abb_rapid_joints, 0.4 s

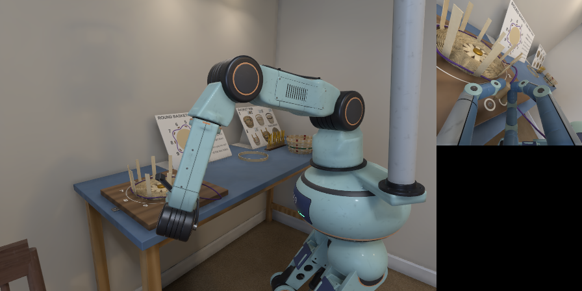R joints -28 64 88 115 -96 62, 447 7 880, 4 -99 -10, -98 -6 18, 7, tips 0 -15 147, 7 7 144, -4 9 143. Torso joints 283. Base. Camera 349 749 1198, -1 -97 -23, -100 1 0
MoveAbsJ [-27.8,64.5,87.7,114.8,-96.3,61.5], vmax, fine, tool0;
g_MoveTo 7.1;
Set_thumb [0.0,-15.4,146.7];
Set_index [6.6,7.0,143.9];
Set_middle [-4.2,8.8,142.8];
Set_torso [282.6];
Set_base [0.0,0.0,0.0];

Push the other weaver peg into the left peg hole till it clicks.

MoveAbsJ [-29.8,64.0,96.3,106.1,-94.6,67.1], vmax, fine, tool0;
g_MoveTo 21.3;
Set_thumb [0.0,13.0,129.1];
Set_index [-19.6,-11.4,120.7];
Set_middle [18.2,-10.2,121.9];
Set_base [0.1,0.1,0.0];
